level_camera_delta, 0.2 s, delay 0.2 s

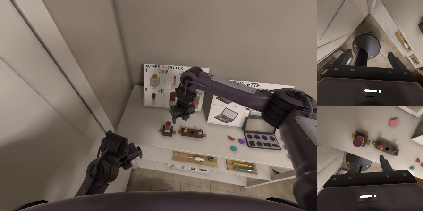R 113 619 373, 0 100 1, 95 0 31, 56. L -133 617 153, 1 100 0, 84 0 54, 110. Base. Camera 1632, 0 80 60, 100 0 0

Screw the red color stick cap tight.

R559500476499500500500 L501500500 B500500500
